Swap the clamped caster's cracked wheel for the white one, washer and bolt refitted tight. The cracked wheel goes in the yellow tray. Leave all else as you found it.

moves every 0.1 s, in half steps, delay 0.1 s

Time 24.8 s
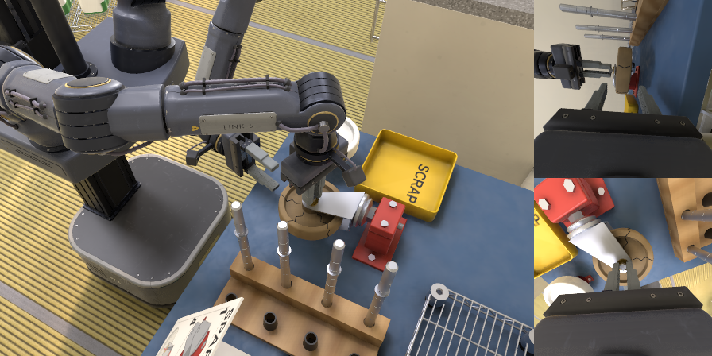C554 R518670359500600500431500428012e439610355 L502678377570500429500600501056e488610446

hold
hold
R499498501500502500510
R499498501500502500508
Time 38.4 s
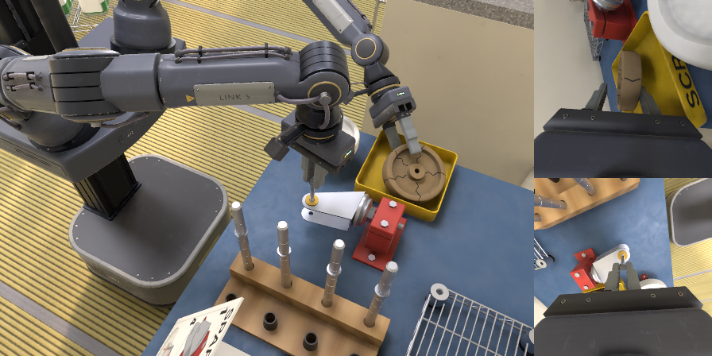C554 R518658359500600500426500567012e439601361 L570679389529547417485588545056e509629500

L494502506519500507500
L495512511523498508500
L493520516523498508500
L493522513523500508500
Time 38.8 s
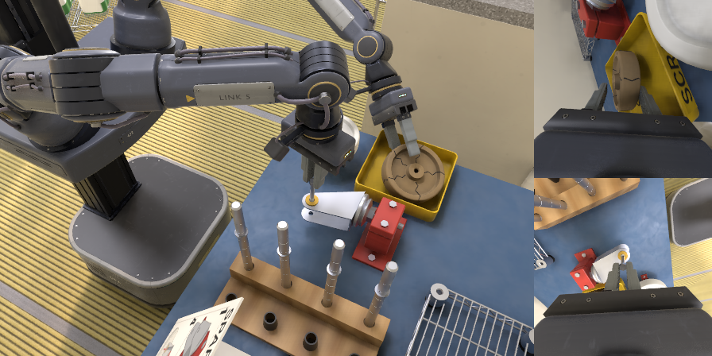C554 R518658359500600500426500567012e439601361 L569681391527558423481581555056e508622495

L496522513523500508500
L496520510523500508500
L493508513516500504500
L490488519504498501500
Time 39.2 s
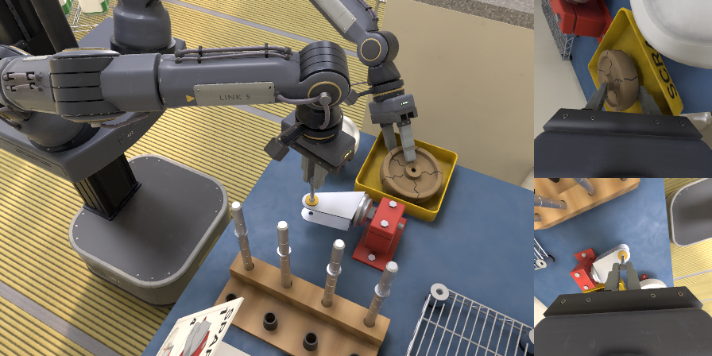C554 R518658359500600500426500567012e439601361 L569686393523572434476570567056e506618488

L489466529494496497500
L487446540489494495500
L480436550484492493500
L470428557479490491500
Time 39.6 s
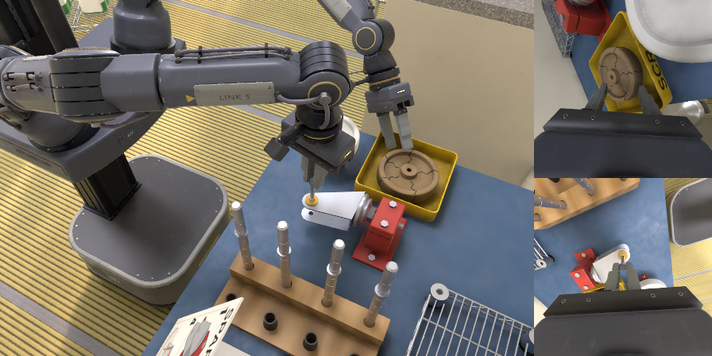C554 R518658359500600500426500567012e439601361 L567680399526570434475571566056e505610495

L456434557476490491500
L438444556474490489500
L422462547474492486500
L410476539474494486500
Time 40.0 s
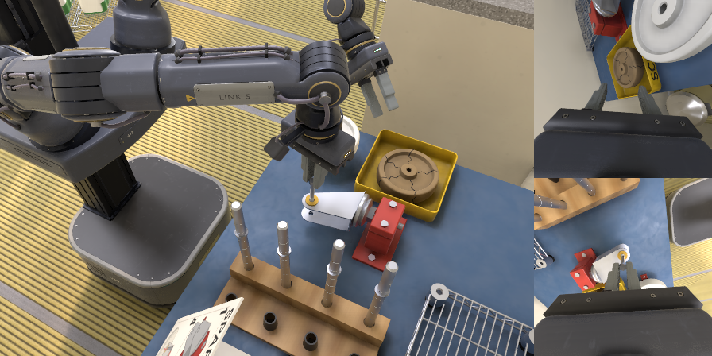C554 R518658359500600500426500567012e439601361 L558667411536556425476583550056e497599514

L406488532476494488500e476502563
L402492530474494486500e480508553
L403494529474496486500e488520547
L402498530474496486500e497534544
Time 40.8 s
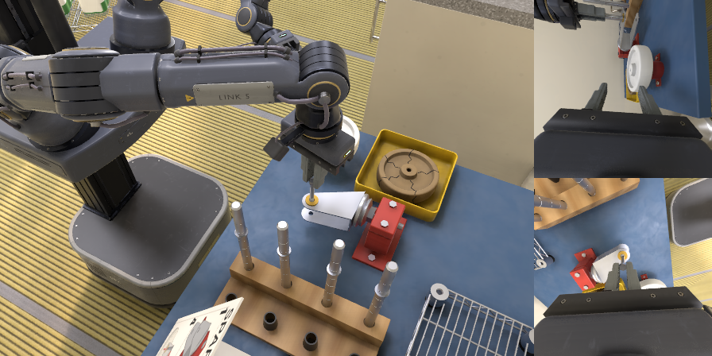C554 R518658359500600500426500567012e439601361 L519667425551515415493599513056e493612538

L500558489484500490500
L509534479491500495500
L509514479
hold
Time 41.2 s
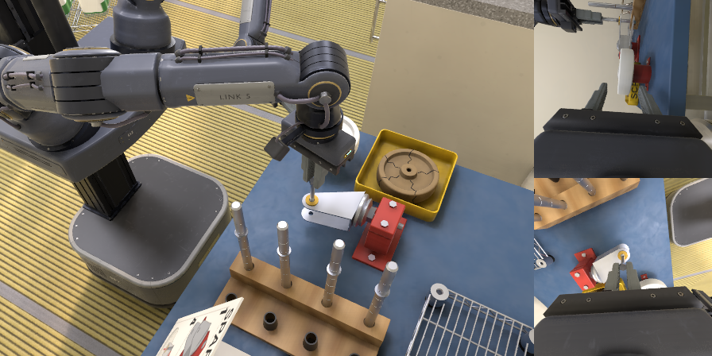C554 R518658360500600500426500567012e439601361 L518678424553500415500600500056e497636539

L500500497
hold
hold
L497498500
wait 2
L499498501
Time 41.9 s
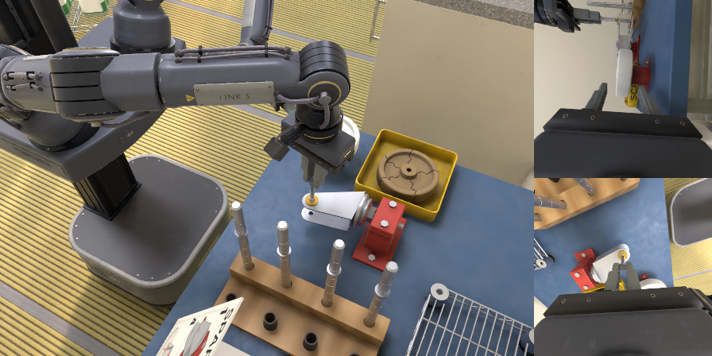C554 R518658359500600500426500567012e439601361 L519679422553501415500600500056e498637537

hold
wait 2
L505500486
L515500470
L522500463
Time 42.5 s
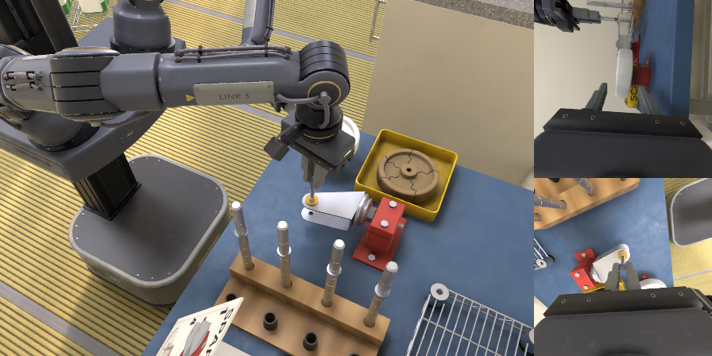C554 R518658360500600499426500567012e439601361 L520679420553500415500600500056e498637537

L522498460
L519498466
L514498474
L507500487
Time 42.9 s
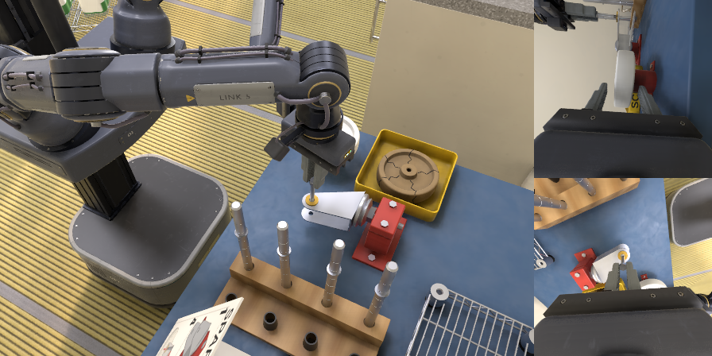C554 R518658359500600500426500567012e439601361 L525679412553500415500600500056e502638530

hold
L499498499
hold
L497498500499500499460
L499498501499500499460
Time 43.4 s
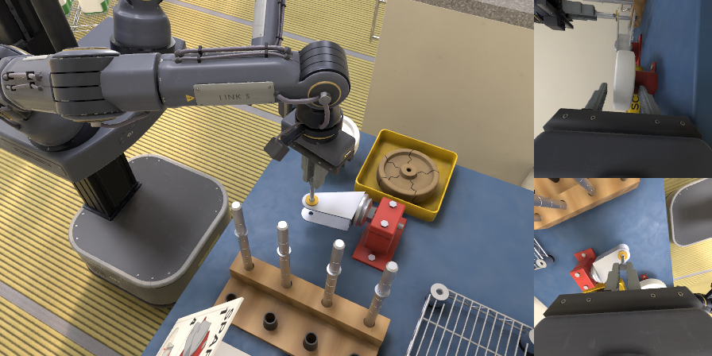C554 R518658359500600500426500567012e439601361 L526679411553501415500600500056e503638528

L499498501500500500460
hold
L497498500500500500460
L497498500500500500468
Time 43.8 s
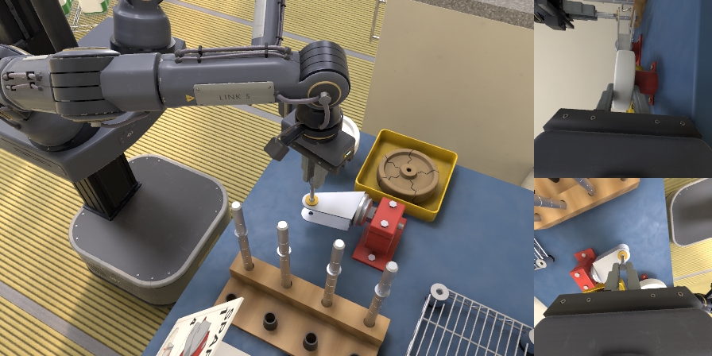C554 R518658359500600500426500567012e439601361 L526679411553500415500600500032e502639528

L496496499
L491482495
L481470488500498500500
L461476471499494499500
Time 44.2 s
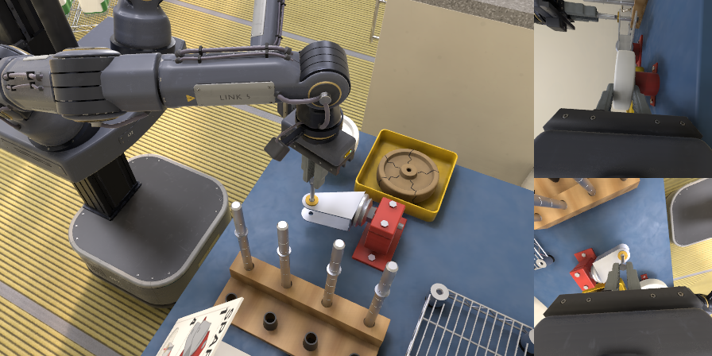C554 R518658359500600500426500567012e439601361 L525677411553501415499600501032e503637528

L440490456499488499500
L427500444499486499500
L420502439499486499500
L417504440499486499500
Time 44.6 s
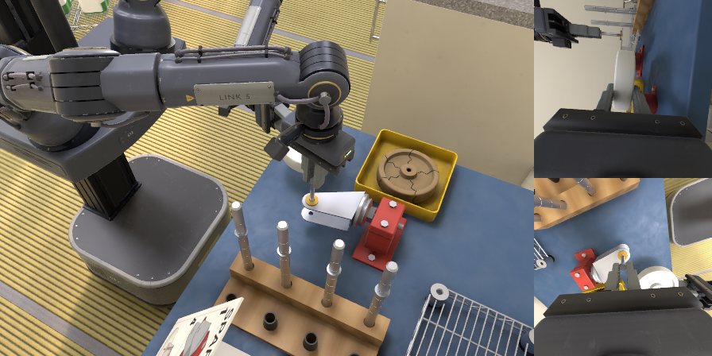C554 R518658359500600500426500567012e439601361 L512675401560501420500600500032e507641514

L418504441499486499500
L430502443499488499500
L442502447499490499500
L472504457499494499500
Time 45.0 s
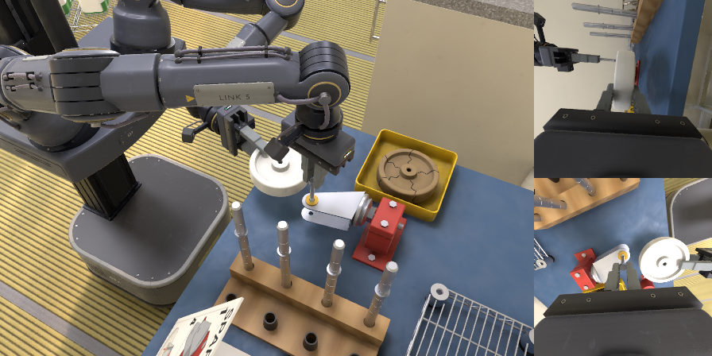C554 R518658359500600500426500567012e439601361 L498677389568500426500600500032e507654489

L496506463499496499500
L507502481
L503498494
hold
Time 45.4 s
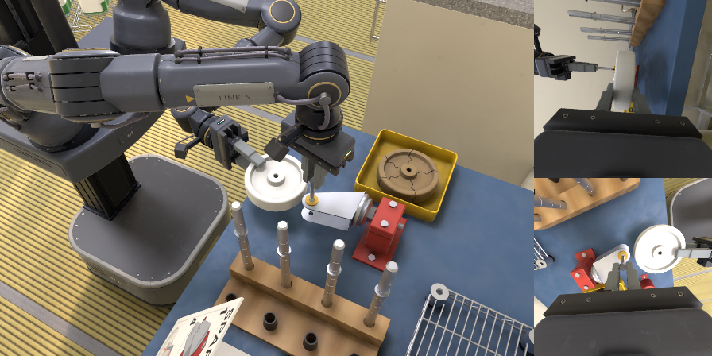C554 R518658359500600500426500567012e439601361 L495678382570500429500600500032e505658479

hold
L513496490
L525496477
L532496470
L530498468
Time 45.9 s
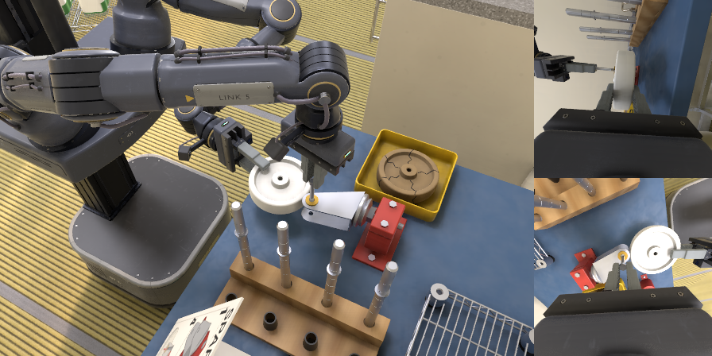C554 R518658359500600500426500567012e439601361 L498678379570500429500600500032e505657478

L528498471
L524498475
L517496483
L511496488
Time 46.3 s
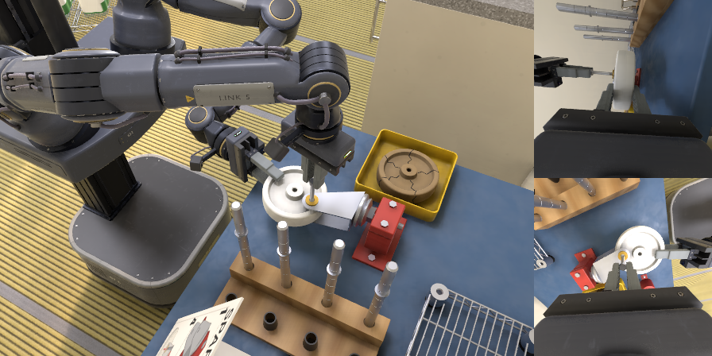C554 R518658359500600500426500567012e439601361 L504678373570500429500600500032e505655476

L506496494
hold
hold
L513498490
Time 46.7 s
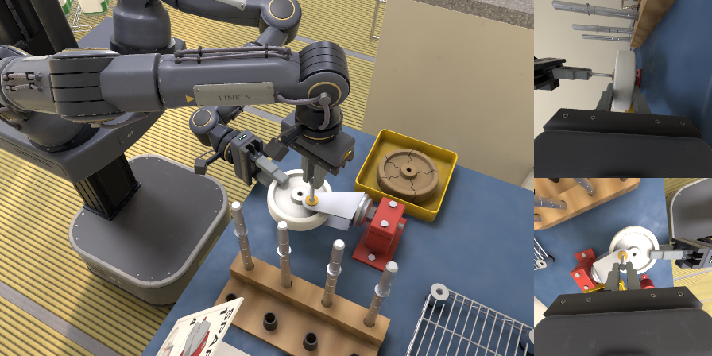C554 R518658359500600500426500567012e439601361 L507678371570500429500600500032e505655476

L525498477
L525496474
L519496480
L510496490
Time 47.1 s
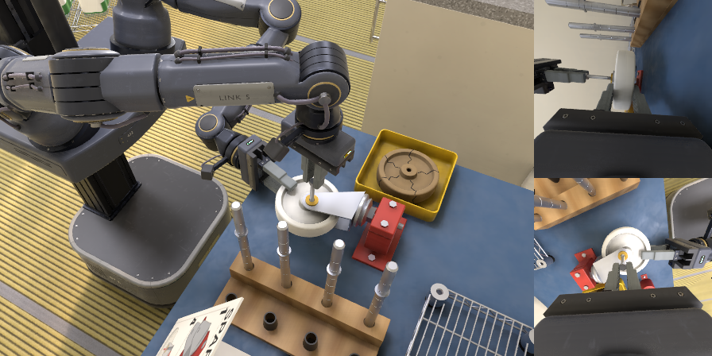C554 R518658359500600500426500567012e439601361 L511678367570500429500600500032e505654474

L503498497
hold
hold
hold
L497496503
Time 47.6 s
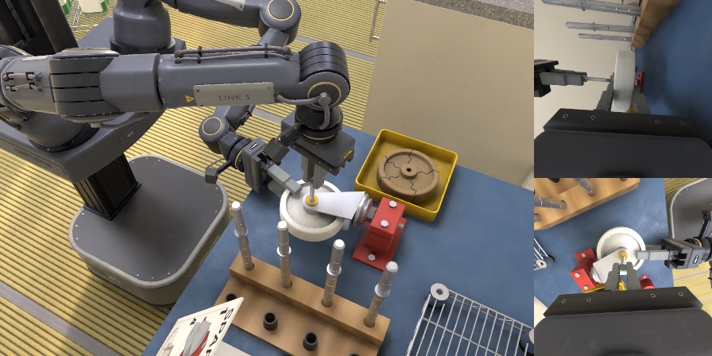C554 R518658359500600500426500567012e439601361 L512678365570500429500600500032e505654473

L496496504
hold
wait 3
L497496503
hold
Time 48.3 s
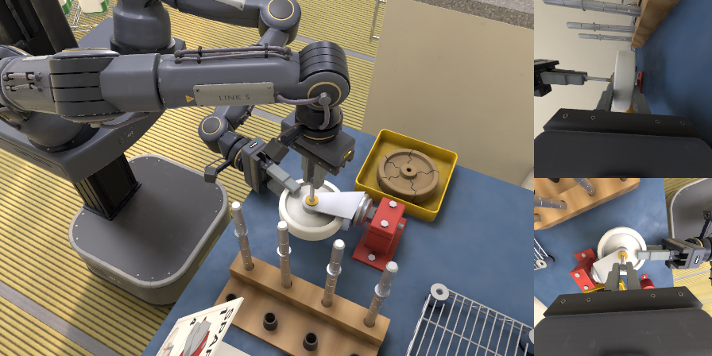C554 R518658359500600500426500567012e439601361 L512678365570500429500600500032e505654473

R496502502 L499498504
R496506502
R499508501
R499508501 L497496500
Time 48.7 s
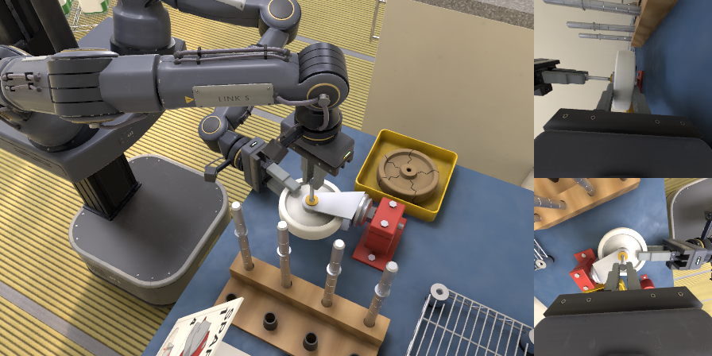C554 R518659359500600500426501567012e439601361 L512678366570500429500600500032e505654474

hold
hold
hold
R496510502 L499498501500500500524
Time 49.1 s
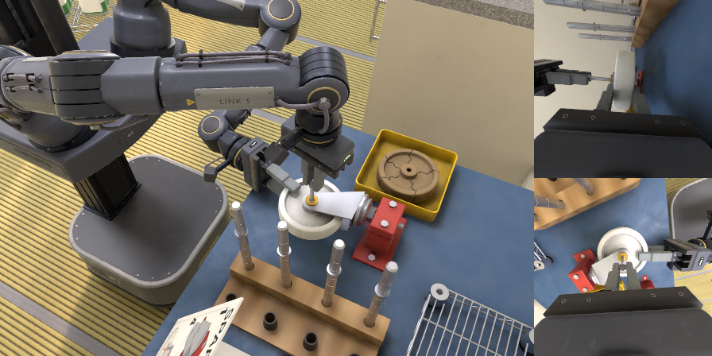C554 R518660359500600500426500567012e439601361 L512678366570500429500600500032e505654474

R496522502
R497528500e504522490
R497530500e505524491
R499528501
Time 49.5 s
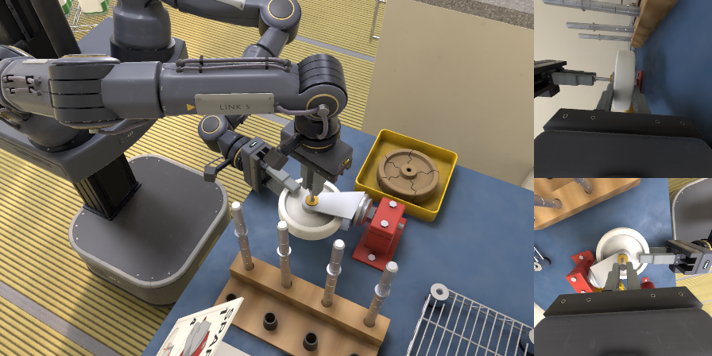C554 R518664359500600500426501567012e439603359 L512678366570501429500600500037e505654474

R497524503 L496498504
R496520502 L482498516
R497514500500504500500 L468500530
R496506502501522501500 L454498545
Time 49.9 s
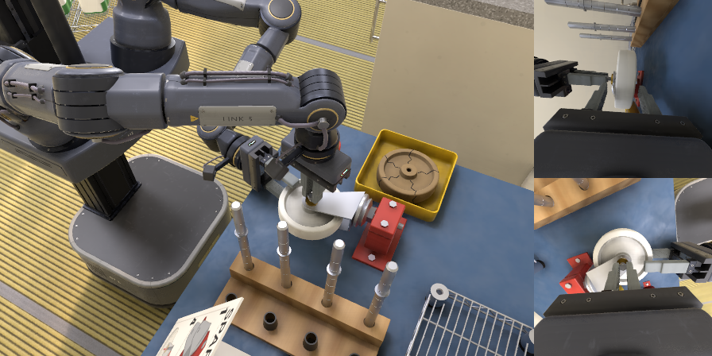C554 R518669359501600499426501567012e439605358 L510678367570500429500600500056e505654474

R496504502501546501500 L444494552e500514517
R496504502501574501500 L440488556e502512518
R496504502500592500500 L443486556e500510514
R494504503500600500500 L452484551
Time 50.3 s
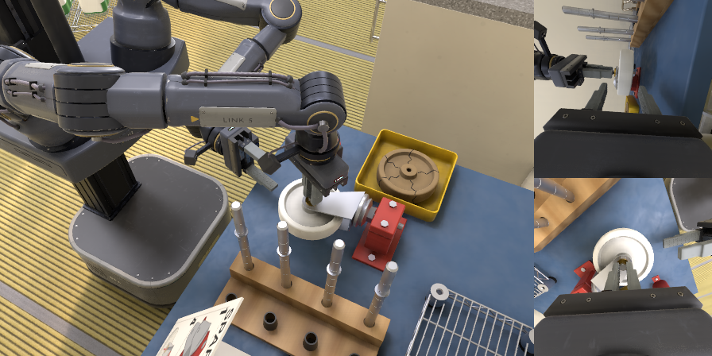C554 R518670359500600500451500587012e439605359 L499677378570500429500600500056e506656478

R494504503501600501500 L463486536
R494504503501602501500 L478490520
R494504503501602501500
R494504503501602501500e506500506
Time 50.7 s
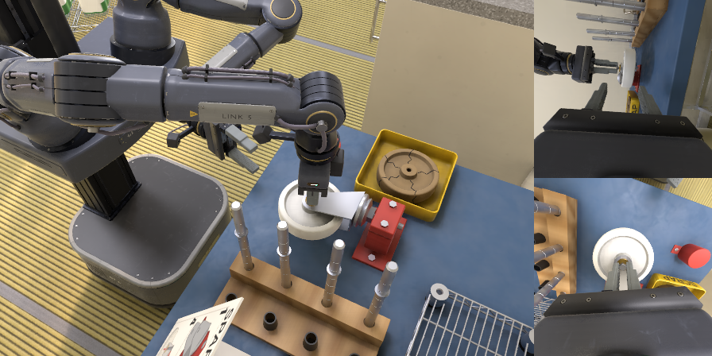C554 R518670359501600499523500597012e439602361 L491674386570500429500600500056e506657480

R494504503501602501500
R494504503501602501500
R494502503501602501500
R496502504501600501500
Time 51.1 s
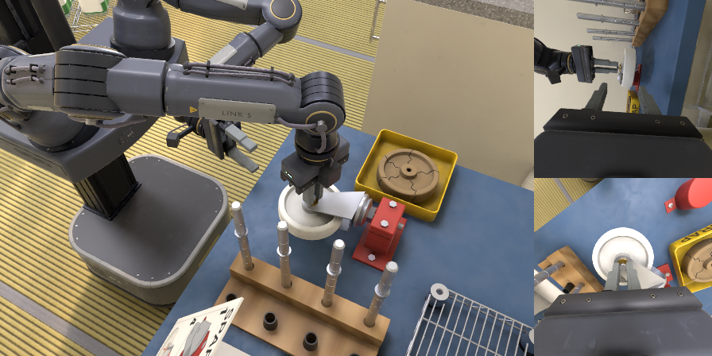C554 R518670359501600499578500562012e440601362 L491674386570500429500600500056e506657480

R496502504501600501500
R496502504500600500500e503500506
R496502504500600500500
R496500504503600500500
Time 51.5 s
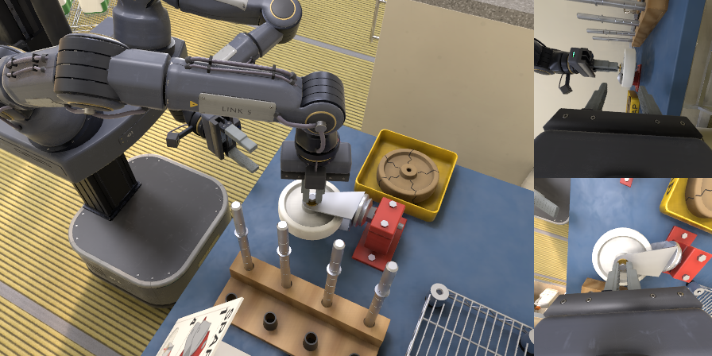C554 R518670359500600499599500483012e440599365 L491674386570500429500600500056e506657480

R496500504501602499500
R496500504500600500500
R496500504500596500500
R497500503500560500500
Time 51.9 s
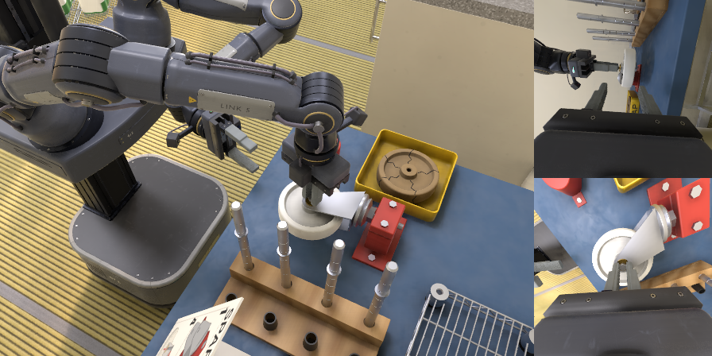C554 R518670359500600500560500420012e441597367 L491674386570500429500600500056e506657480

hold
R497500503
hold
R497500503501500501510
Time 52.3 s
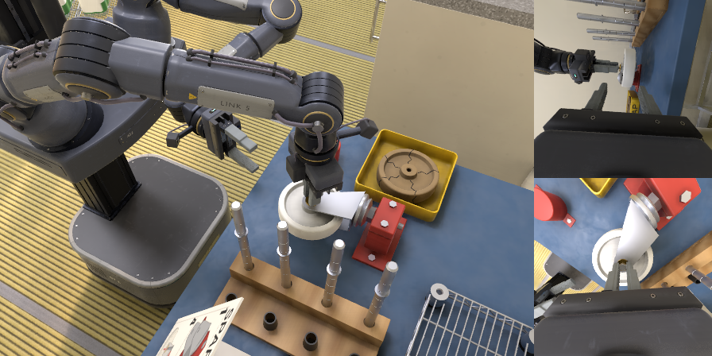C554 R518670359500600500537500407012e441596368 L491674386570500429500600500056e506657480

R497500503501500501508
R497500503500500500500
hold
hold
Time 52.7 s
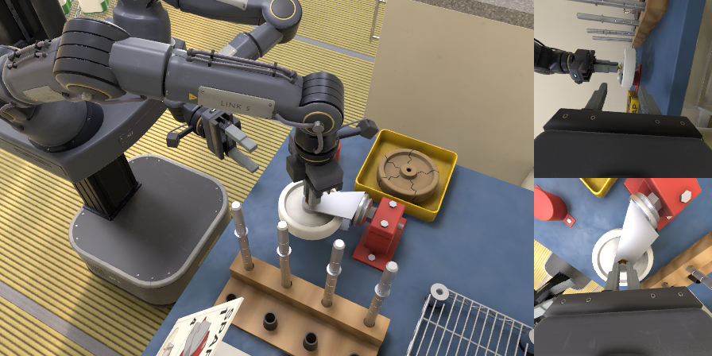C554 R518670359500600500537500407017e441596368 L491674386570500429500600500056e506657480

hold
R499498501500492500500
R499498501500456500500
R497498500500416500500e498514484
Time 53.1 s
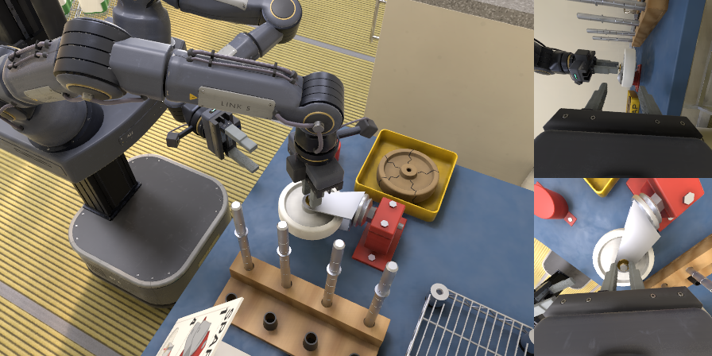C554 R518670359500600500543500410020e441596368 L491674386570500429500600500056e506657480

R497498500500396500500
R497498500500392500500
R499498501500392500500
R499498501500392500500
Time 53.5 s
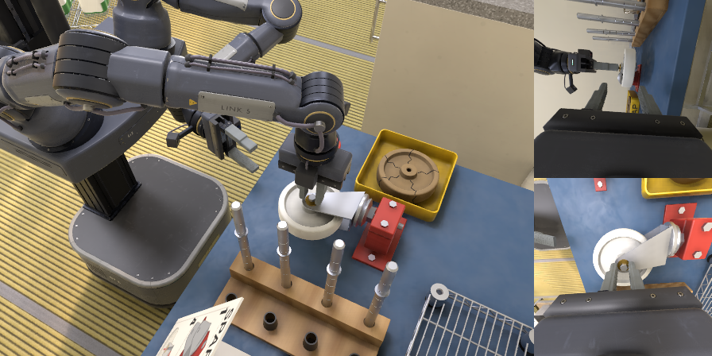C554 R518670359500600500593500464020e440598366 L491674386570500429500600500056e506657480

R499498501500392500500
R499498501500394500500e501516484
R497500500500392500500
R497500500500392500500
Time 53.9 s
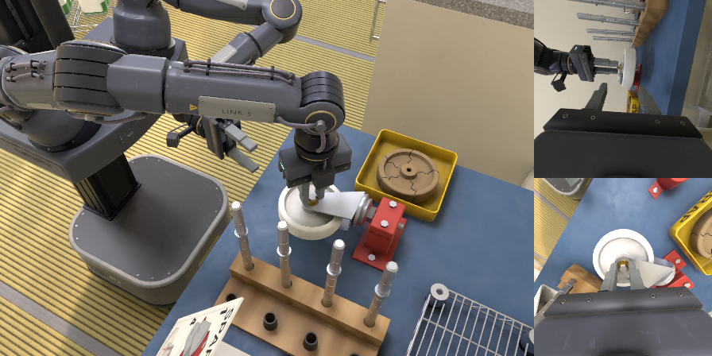C554 R518670359500600500590500543020e440600363 L491674386570500429500600500056e506657480

R499498501500394500500
R499498501500394500500
R499498501500392500500
R499498501500394500500e503518491
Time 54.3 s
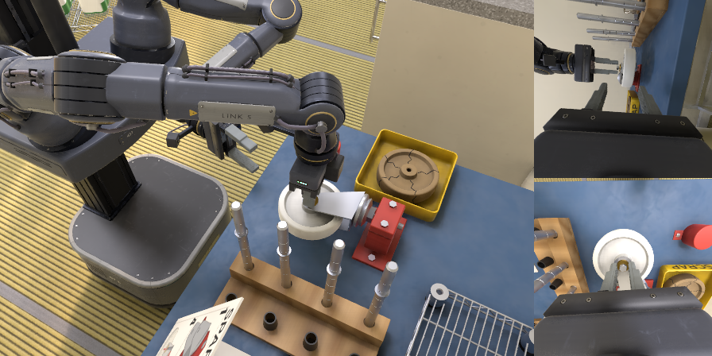C554 R518670359500600500532500595020e439602361 L491674386570500429500600500056e506656480

R499498501500390500500
R497500500500390500500
R499498501500392500500
R499498501500394500500
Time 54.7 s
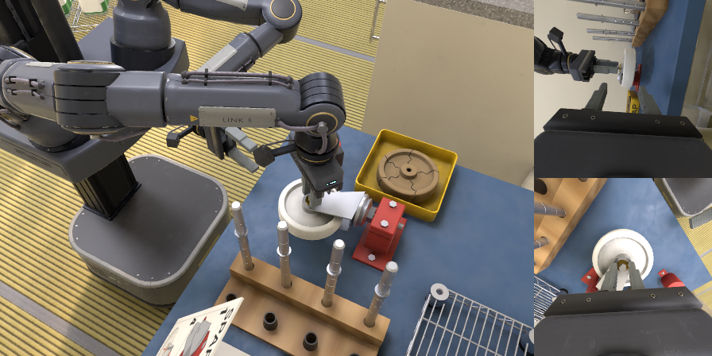C554 R518670359500600500462500592020e439605359 L491674386570500429500600500056e506657480

R499498501500394500500e500516492
R496500502500394500500
R497500500500394500500
R499498501499392499500
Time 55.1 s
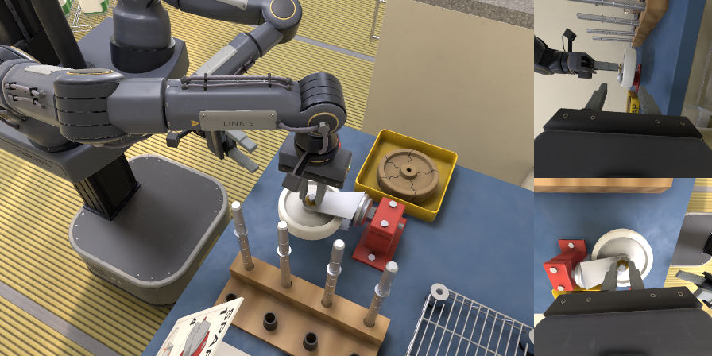C554 R517670359499600500404499527020e439607357 L491674386570500429500600500056e506656480

R499498501499394499500
R499498501500392500500e500516494
R499498501500392500500
R497498500500402500500
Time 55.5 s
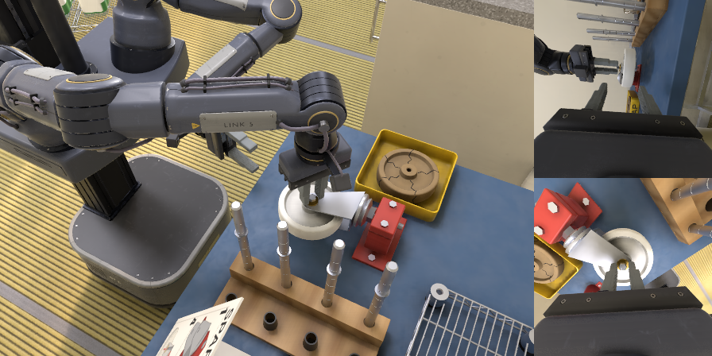C554 R518670359500600500413500450020e439609356 L491674386570500429500600500056e506657480

R499498501500436500500
hold
R499498501500496500500
hold
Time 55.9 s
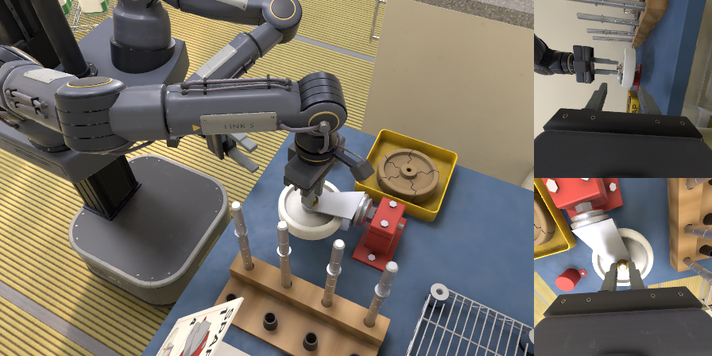C554 R518670359500600500438500421020e439610356 L491674386570500429500600500056e506657480

hold
R499498501500502500480
hold
hold
hold
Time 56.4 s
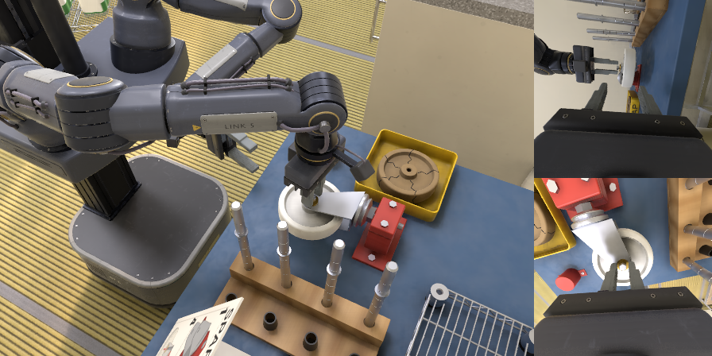C554 R518670359500600500438500421020e439610356 L491674386570500429500600500056e506657480

hold
hold
R497500503500506500500
R497500503500544500500
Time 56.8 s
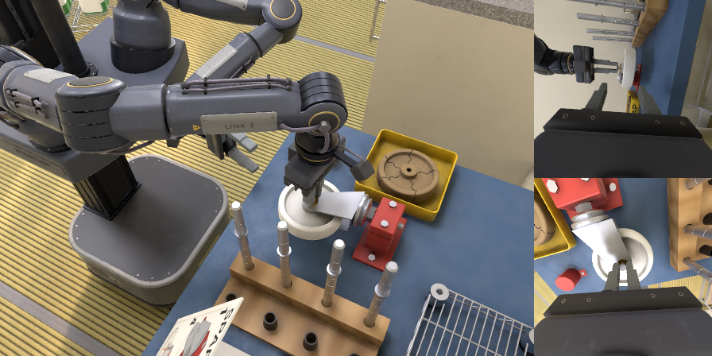C554 R518670359500600500438500421012e439610356 L491674386570500429500600500056e506657480

R497500503500584500500e499500501
R496500502500604500500
R496500502500608500500
R496500502500608500500
